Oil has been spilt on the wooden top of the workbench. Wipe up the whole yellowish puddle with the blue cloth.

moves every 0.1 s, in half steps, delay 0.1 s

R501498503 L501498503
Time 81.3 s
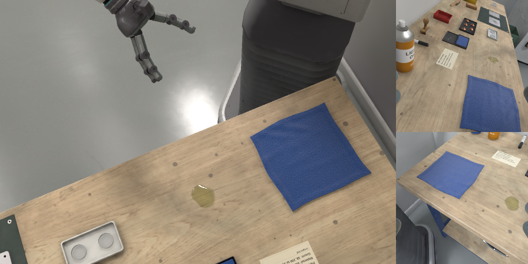C566 R474739407567561458448497414126t500425646i512574647m488574647e423775496 L617734346419545462447475581126t500575645i512426647m488426647e682784419

R515504496502504501500t500506500i500494500m500494500
R537512485503508503500t500512500i500489500m500489500
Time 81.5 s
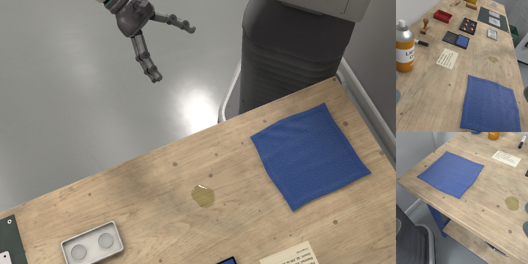C566 R474739407566561458448497415126t500425646i512574647m488574647e423775496 L617734346419545462447474581126t500575645i512426647m488426647e682784419

R561522474504514506500i500489500m500489500 L499496502
R583530464506520507500t500510499i500490499m500490499
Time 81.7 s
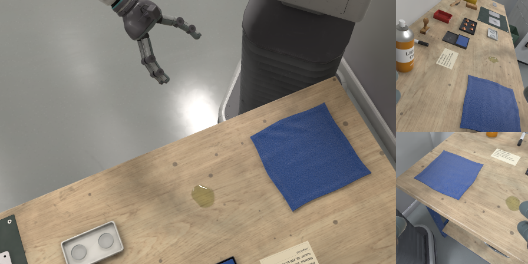C566 R479741405564563456445498417115t500433646i512565647m488565647e423774495 L617734346419545462447474581126t500575645i512426647m488426647e682784419

R594536460508522508500t500507500i500489500m500489500e508500445
R596538459508522508500t500506500i500489500m500489500e517504429
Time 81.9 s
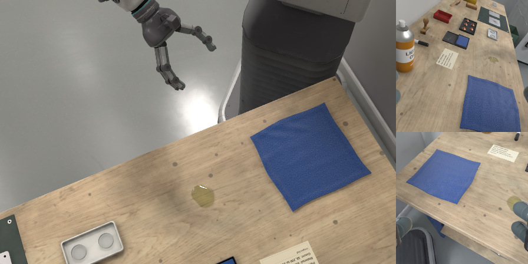C566 R488745400558566453439498421104t500439646i512560647m488560647e423773492 L617734346419545462447474581126t500575645i512426647m488426647e682784419

R599540458507522509500t500505500i500490500m500490500
R596542459505522509500t500506500i500496500m500496500
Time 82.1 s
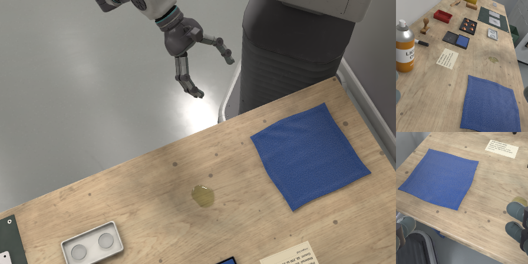C566 R498750395552570451433499426093t500442646i512553647m488553647e425774484 L617734346419545462447474581126t500575645i512426647m488426647e682784419

R596546459508524508500t500507500i500496500m500496500
R594546460508524508500t500499500
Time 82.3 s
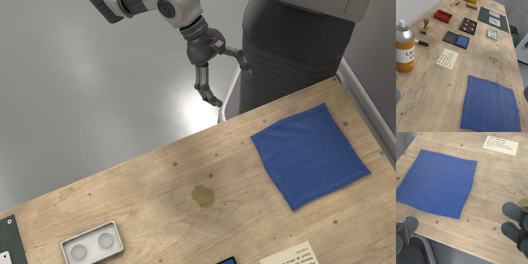C566 R511756389544574449425499434086t500447646i512550647m488550647e430774470 L617734346419545462447474581126t500575645i512426647m488426647e682784419

R594548460507522509500t500508501i500489500m500489500
R592554459507522509500t500502500i500499500m500499500
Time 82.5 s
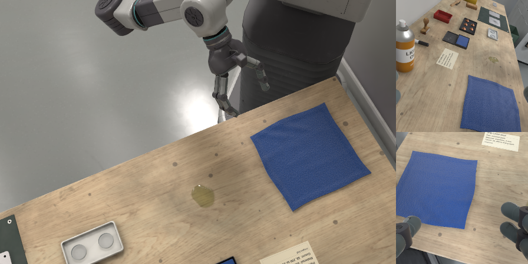C566 R521762385537577448420498440082t500447646i512547647m488547647e437775460 L617734346419545462447474581126t500575645i512426647m488426647e682784419

R589558460508522508500t500504500i500498500m500498500
R586560463508522508500t500501499i500504500m500504500
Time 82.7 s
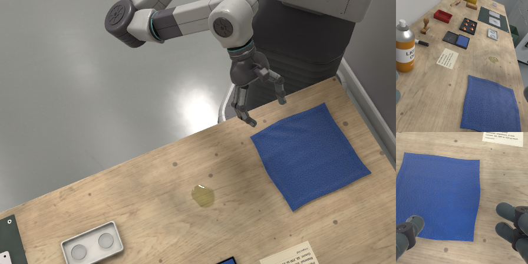C566 R529767381532579447417497445076t500451646i512544647m488544647e440775455 L617734346419545462447474581126t500575645i512426647m488426647e682784419

R582564466505522509500 L498496506
R578570466505524509500
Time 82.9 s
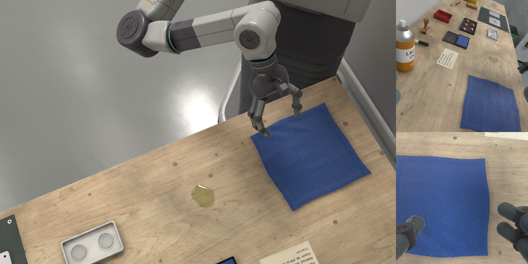C566 R538774377525581447412496452077t500451646i512546647m488546647e449776447 L617734346419545462447474581126t500575645i512426647m488426647e682784419

R570574469508522508500
R561576474508520508500e566512467
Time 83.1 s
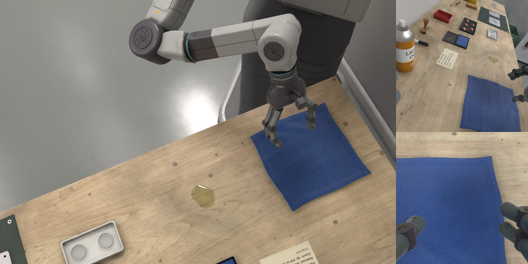C566 R546782373518583447409494460078t500452645i512547647m488547647e457778441 L617734346419545462447474581126t500575645i512426647m488426647e682784419

R545566482505514504500e545512482
R526552490e524512495
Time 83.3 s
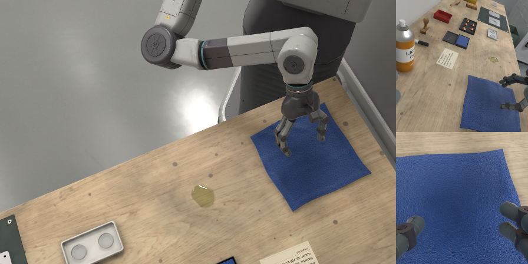C566 R552790370512585449406492466078t500452645i512547647m488547647e465779438 L617734346419545462447474581126t500575645i512426647m488426647e682784419

R511532496
R502512501
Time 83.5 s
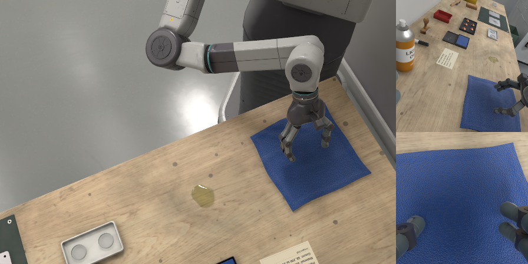C566 R554796369511585449406492467078t500452645i512547647m488547647e467781437 L617734346419545462447474581126t500575645i512426647m488426647e682784419

hold
hold
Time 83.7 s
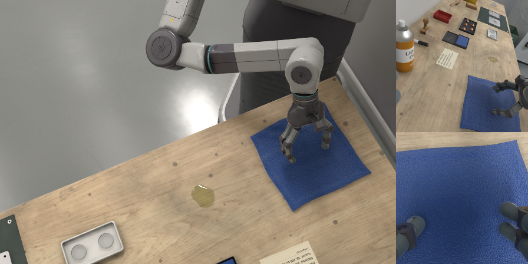C566 R554796369511585449406493467078t500452645i512547647m488547647e467781437 L617734346419545462447474581126t500575645i512426647m488426647e682784419

hold
hold
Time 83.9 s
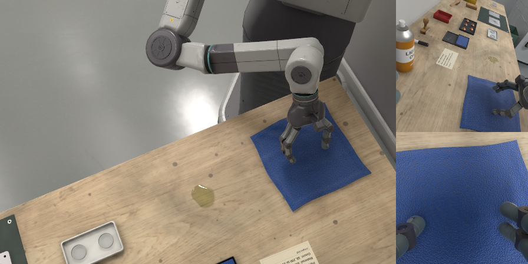C566 R554796369511585449406493467078t500452645i512547647m488547647e467781437 L617734346419545462447474581126t500575645i512426647m488426647e682784419

hold
R498494504
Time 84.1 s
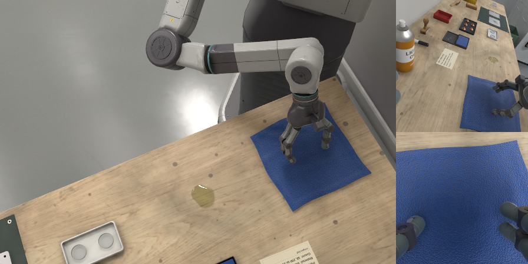C566 R554796369511585449406493467078t500452645i512547647m488547647e467781437 L617734346419545462447474581126t500575645i512426647m488426647e682784419

R498492506
R498494504
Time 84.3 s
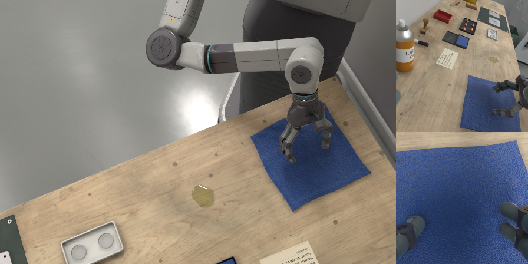C566 R554796369511585449406493467078t500452645i512547647m488547647e467781437 L617734346419545462447474581126t500575645i512426647m488426647e682784419

hold
hold
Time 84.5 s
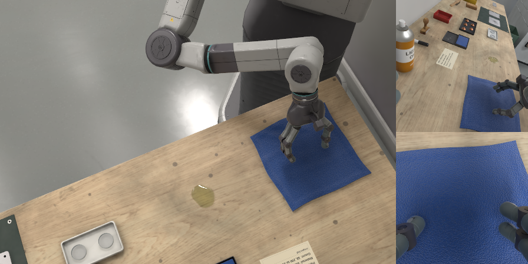C566 R554796369511585449406493467078t500452645i512547647m488547647e467781437 L617734346419545462447474581126t500575645i512426647m488426647e682784419

hold
R498502504
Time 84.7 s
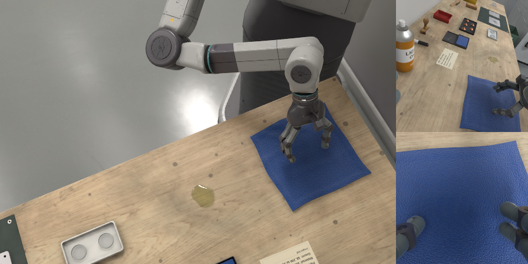C566 R554796369511585449406493467078t500452645i512547647m488547647e467781437 L617734346419545462447474581126t500575645i512426647m488426647e682784419

R498506504
R499510502
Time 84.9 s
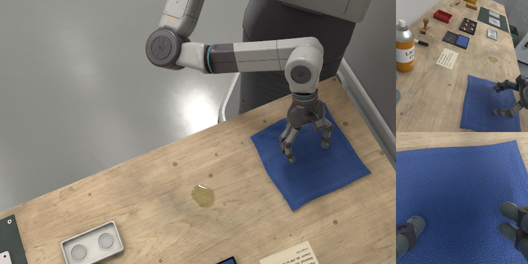C566 R554796369511585449406493467078t500452645i512547647m488547647e467781437 L617734346419545462447474581126t500575645i512426647m488426647e682784419

R499510502
R498510504
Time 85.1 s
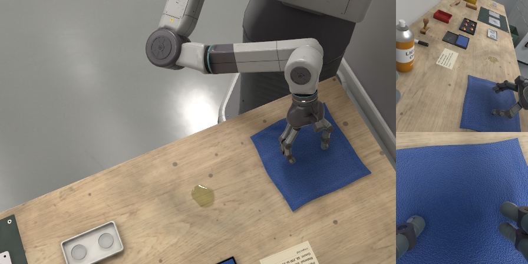C566 R554798369511585449406493467078t500452645i512547647m488547647e467782438 L617734346419545462447474581126t500575645i512426647m488426647e682784419

R498508504
R499508502
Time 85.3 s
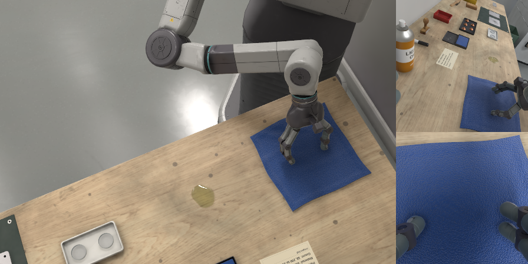C566 R554799369511585449406493467078t500452645i512547647m488547647e467782438 L617734346419545462447474581126t500575645i512426647m488426647e682784419

R499510502
R499510502
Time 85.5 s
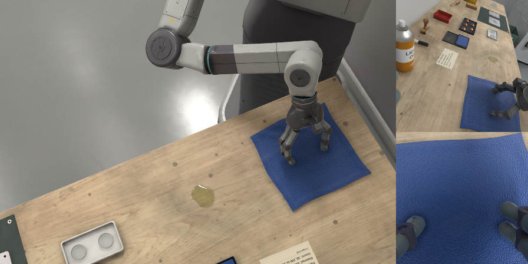C566 R554800369511585449406493467078t500452645i512547647m488547647e467783439 L617734346419545462447474581126t500575645i512426647m488426647e682784419

R498510504
R499496502t500499500
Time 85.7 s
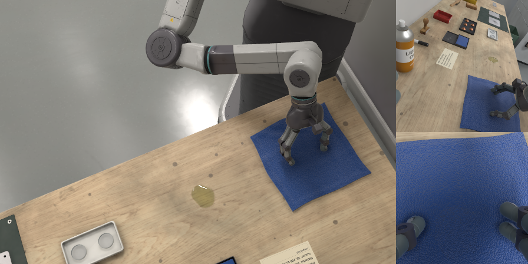C566 R554801369512585449406493467078t500452645i512547647m488548647e467783439 L617734346419545462447474581126t500575645i512426647m488426647e682784419

hold
hold
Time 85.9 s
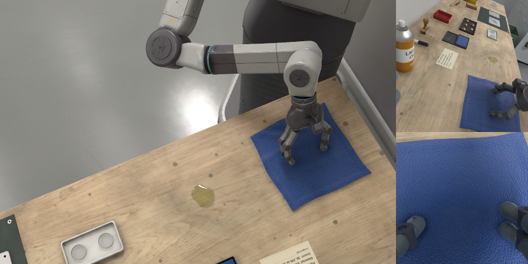C566 R554800369512585449406493467078t500452645i512547647m488548647e467784439 L617734346419545462447474581126t500575645i512426647m488426647e682784419

R498498504
hold
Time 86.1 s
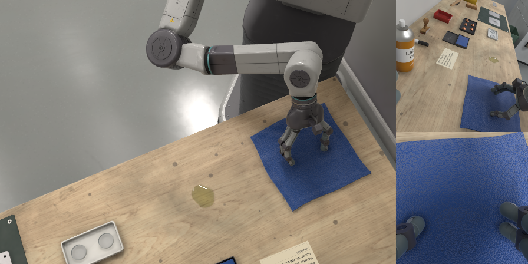C566 R554800369511585449406493467079t500452645i512547647m488548647e467784439 L617734346419545462447474581126t500575645i512426647m488426647e682784419

hold
R499500502
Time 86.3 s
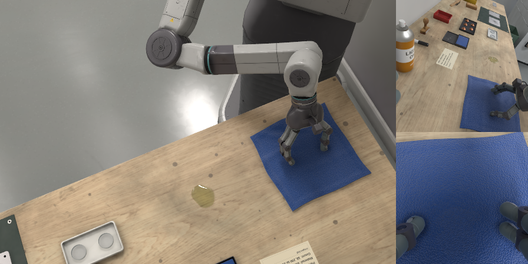C566 R554800369511585449406493467079t500452645i512547647m488548647e467784439 L617734346419545462447474581126t500575645i512426647m488426647e682784419

R499502502t500502501i500498500m500497500
Rt500508500i500492500m500492500
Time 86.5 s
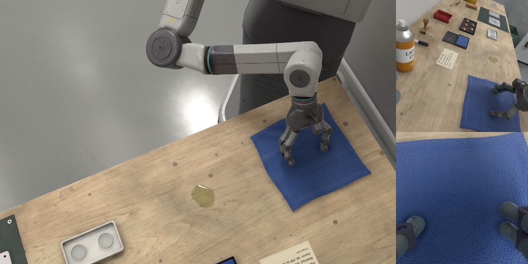C566 R554801369511585449406493467079t500452645i512547647m488548647e467784439 L617734346419545462447474581126t500575645i512426647m488426647e682784419

R499502502499500502500t500512500i500488500m500488500
R497502501i500488500m500488500
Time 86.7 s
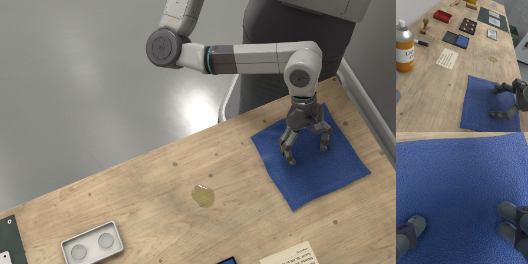C566 R554801369512585449406493467073t500454646i512543647m488545647e467784439 L617734346419545462447474581126t500575645i512426647m488426647e682784419

Rt500510500i500488500m500488500
Rt500511500i500495500m500488500
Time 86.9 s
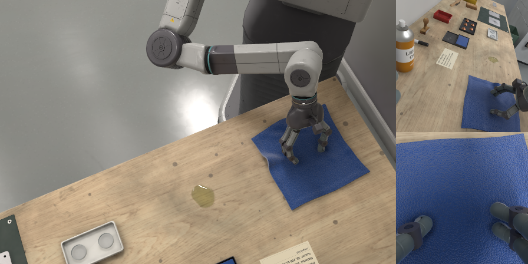C566 R554801369511585449406492467059t500461645i512536647m488539647e467784439 L617734346419545462447474581126t500575645i512426647m488426647e682784419

Rt500505500i500494500m500494500
Rt500505500i500496500m500495500
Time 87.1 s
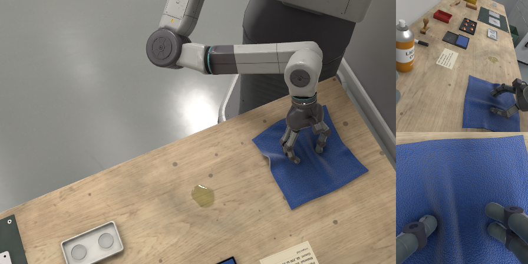C566 R554801369511585448406492467050t500466646i512532647m488534647e467784439 L617734346419545462447474581126t500575645i512426647m488426647e682784419

Rt500504500m500495500
hold
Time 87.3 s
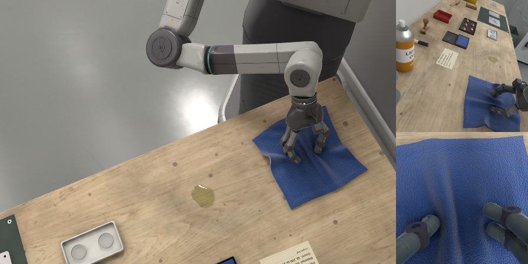C566 R554801369511585448406492467047t500468646i512529647m488534647e467783439 L617734346419545462447474581126t500575645i512426647m488426647e682784419

hold
Rt500504499i500496499m500497499
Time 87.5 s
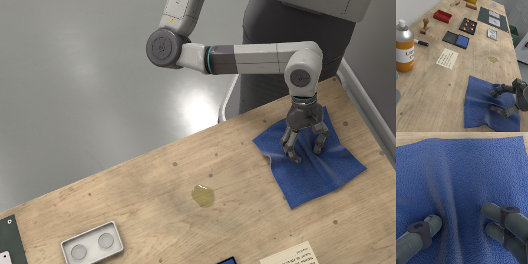C566 R554801369510585448406492467043t500470646i512528647m488533647e467783439 L617734346419545462447474581126t500575645i512426647m488426647e682784419

Rt500512497i500489498m500490498
Rt500521493i500483495m500482496
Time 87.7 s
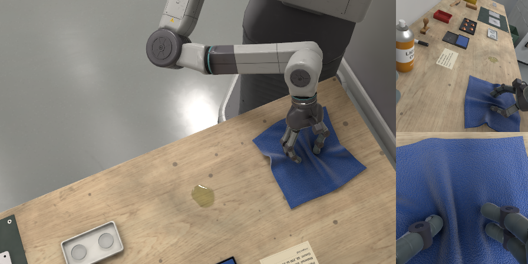C566 R554801369510585448406491467041t500472645i512527647m488532647e467783439 L617734346419545462447474581126t500575645i512426647m488426647e682784419

Rt500524491i500480494m500479495
Rt500519492i500483494m500481495
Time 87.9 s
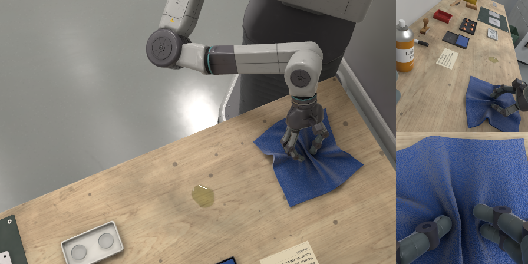C566 R554801369510585448406491467018t500485641i512516644m488523645e467783439 L617734346419545462447474581126t500575645i512426647m488426647e682784419

Rt500513495i500487496m500486496
Rt500510497i500490498m500489498
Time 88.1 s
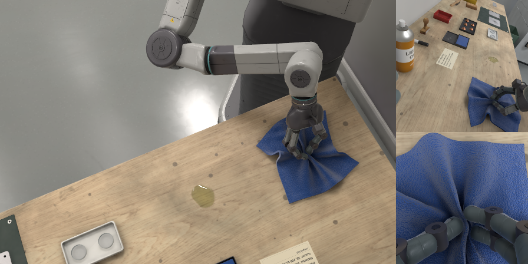C566 R554801369510585449406492467003t500492639i512510642m488515642e467784439 L617734346419545462447474581126t500575645i512426647m488426647e682784419

Ri500489497
Rt500512495i500488496m500489497
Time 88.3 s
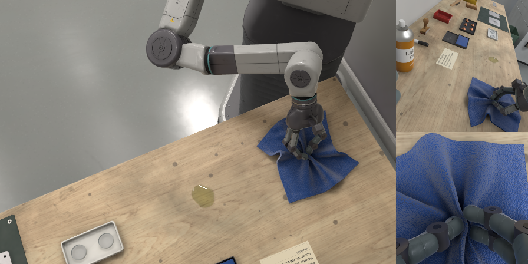C566 R554801369510585449406492467002t500493640i512509643m488514643e467784439 L617734346419545462447474581126t500575645i512426647m488426647e682784419

Rt500513494i500487495m500488496
R499496502m500487496
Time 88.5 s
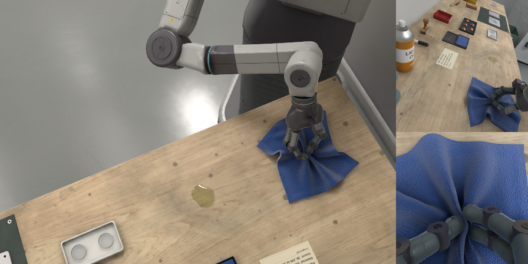C566 R554801369510585449406492467001t500493640i512509644m488514644e467784439 L617734346419545462447474581126t500575645i512426647m488426647e682784419

R494476499t500513494i500487495
R486452496t500514493i500486494m500487495
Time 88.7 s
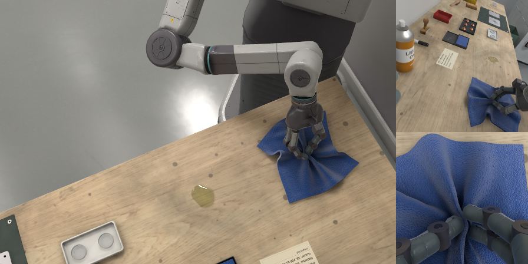C566 R554800369510585449406492467001t500493641i512509644m488513644e467783439 L617734346419545462447474581126t500575645i512426647m488426647e682784419

R478424495498504499500m500487495e497470481
R470408494500508500500t500515493i500486494m500486495e497462477
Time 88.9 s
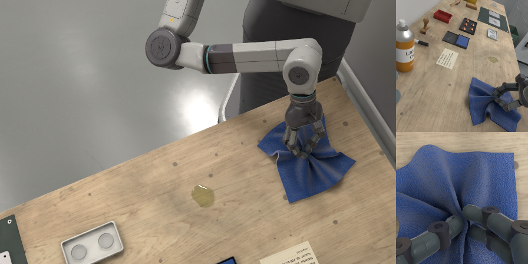C566 R552794368511585449406492467001t500493641i512509644m488513644e467782438 L617734346419545462447474581126t500575645i512426647m488426647e682784419

R458406486500512500500e496460479
R443408480500516500500m500486494e492462483
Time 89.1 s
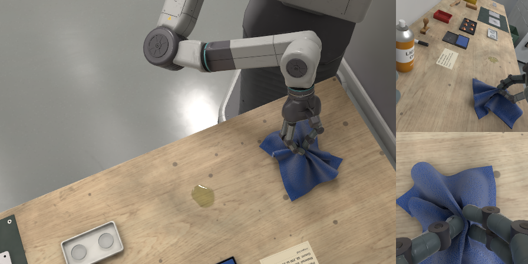C566 R549785367509585448405492471000t500493641i512509644m488513645e466778436 L617734346419545462447474581126t500575645i512426647m488426647e682784419

R426428475500518500500t500516492i500484493m500485494e481468494
R413446469498518499500e471474503
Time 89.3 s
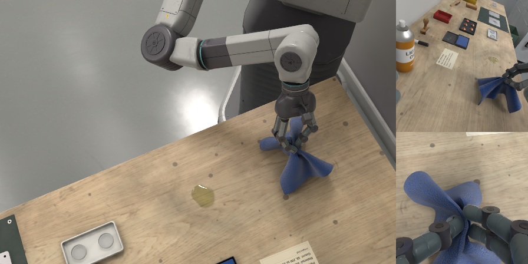C566 R542776364506585448403492477000t500493642i512509645m488513645e466774434 L617734346419545462447474581126t500575645i512426647m488426647e682784419

R404468465498518499500e462484512
R400484464500518500500t500516491m500484493e462490518
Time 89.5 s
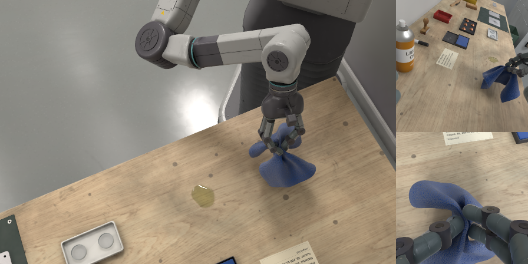C566 R533771360502585447402492483000t500494642i512509645m488513646e462771434 L617734346419545462447474581126t500575645i512426647m488426647e682784419

R400492464500516500500i500483492e463494521
R401494462497516501500e465494522
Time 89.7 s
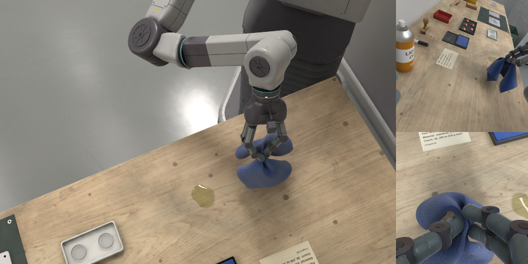C566 R522770356499585447401492489000t500494642i512509645m488513646e458770436 L617734346419545462447474581126t500575645i512426647m488426647e682784419

R402500465497518501500t500517491e467494521
R400502464498518499500
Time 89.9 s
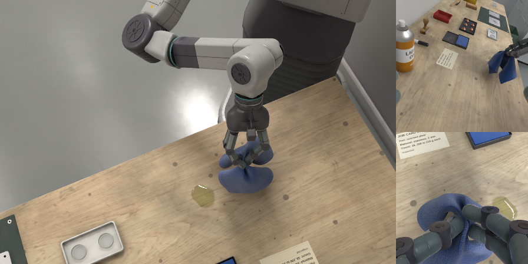C566 R509770351495584447400492497000t500494642i512508645m488513646e452769440 L617734346419545462447474581126t500575645i512426647m488426647e682784419

R400516464498518499500
R406534466500518500500
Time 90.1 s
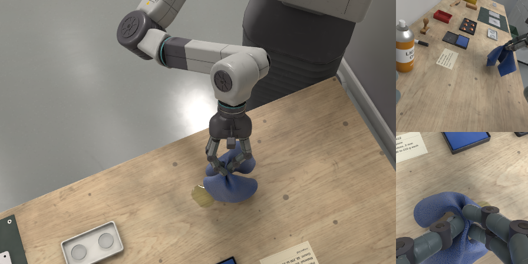C566 R500771348493584447400493502000t500494642i512508645m488513646e451769441 L617734346419545462447474581126t500575645i512426647m488426647e682784419

R426558475500516500500
R443578480497512501500m500483493e486526527
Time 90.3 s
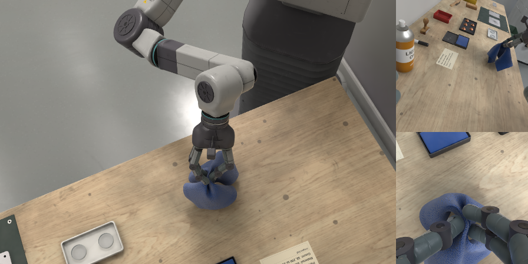C566 R491776344489585448401493508000t500494642i512509645m488513646e448770443 L617734346419545462447474581126t500575645i512426647m488426647e682784419

R468586488497506501500e491530527
R482582497e497530523
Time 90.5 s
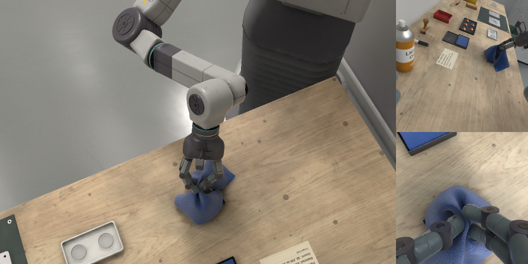C566 R486785342487584448401492512000t500494642i512508645m488513646e447773447 L617734346419545462447474581126t500575645i512426647m488426647e682784419

R491566501500502500500e501526518
R497548503e502518510
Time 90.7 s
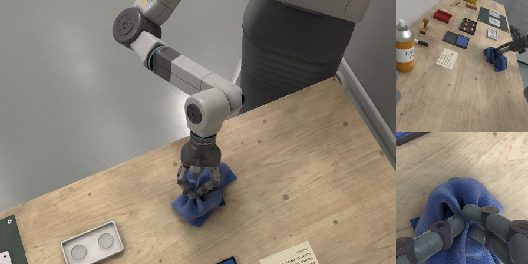C566 R484794341487584448401492513000t500494642i512508645m488512646e446776449 L617734346419545462447474581126t500575645i512426647m488426647e682784419

R499524502
hold
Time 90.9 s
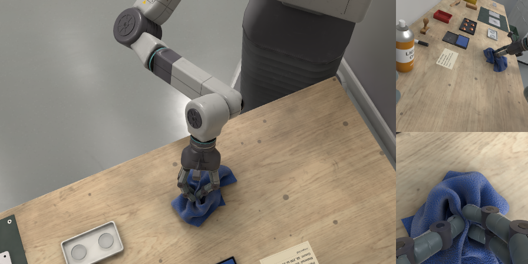C566 R484798341486584448401492513000t500494642i512508645m488512646e446778451 L617734346419545462447474581126t500575645i512426647m488426647e682784419

hold
hold
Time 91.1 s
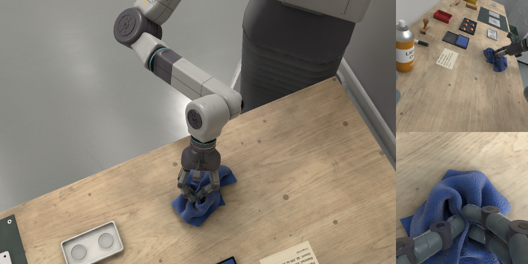C566 R484798341486584447401492513000t500494642i512508645m488512646e446778451 L617734346419545462447474581126t500575645i512426647m488426647e682784419

hold
R498500504
